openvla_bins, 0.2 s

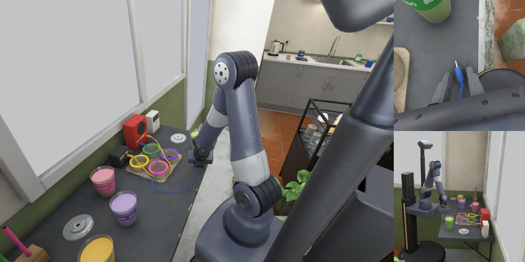R 12 170 946, -5 52 85, 100 5 3, 30. Base. Camera 673, 5 -84 -55

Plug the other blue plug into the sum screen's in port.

128 128 128 128 128 128 0 128 128 128
